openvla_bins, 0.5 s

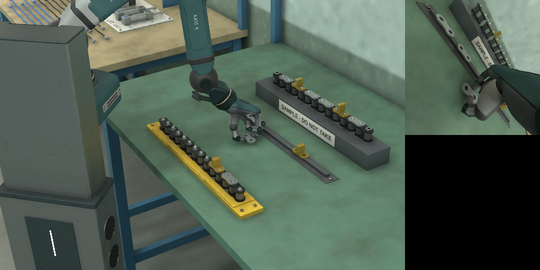R 132 14 1855, 17 94 28, 88 -27 38, 10, tips 18 29 107, 18 63 108, 6 44 65. Base. Camera 950, -5 -86 -50

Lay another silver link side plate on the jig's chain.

106 72 158 127 101 115 20 128 127 128 128 129 128 128 128 129 128 128 128
